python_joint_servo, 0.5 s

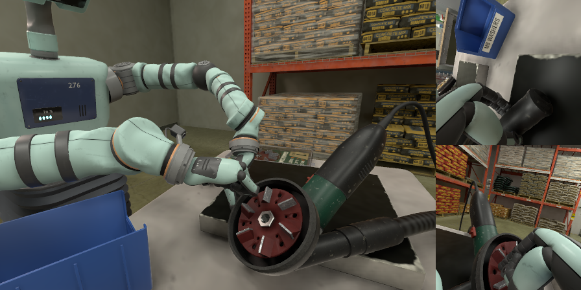R joints 77 33 -60 77 37 -41 98, 702 28 879, 27 60 -75, 95 -3 32, 0, tips 18 37 67, 14 42 105, 5 37 63. L joints 98 44 -98 67 136 -44 -71, 663 107 800, 42 10 -90, 16 97 18, 26, tips 7 -20 104, 16 -56 105, 4 -61 106. Torso joints 166. Camera 857 -287 1066, -54 79 -27, 83 56 -3
right.servo_j([1.347, 0.576, -1.046, 1.349, 0.640, -0.708, 1.718])
right.gripper.move(0.000)
right.move_thumb(0.018, 0.037, 0.067)
right.move_index(0.014, 0.042, 0.105)
right.move_middle(0.005, 0.037, 0.063)
left.servo_j([1.704, 0.776, -1.709, 1.168, 2.380, -0.774, -1.246])
left.gripper.move(0.026)
left.move_thumb(0.007, -0.020, 0.104)
left.move_index(0.016, -0.056, 0.105)
left.move_middle(0.004, -0.061, 0.106)
torso.move(0.166)

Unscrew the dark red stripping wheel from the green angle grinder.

right.servo_j([1.344, 0.575, -1.045, 1.353, 0.637, -0.714, 1.721])
right.move_thumb(0.018, 0.038, 0.068)
right.move_index(0.013, 0.049, 0.106)
right.move_middle(0.006, 0.036, 0.063)
left.servo_j([1.730, 0.812, -1.747, 1.240, 2.338, -0.721, -1.173])
left.gripper.move(0.010)
left.move_thumb(0.017, -0.061, 0.082)
left.move_index(0.016, -0.030, 0.092)
left.move_middle(0.004, -0.043, 0.098)
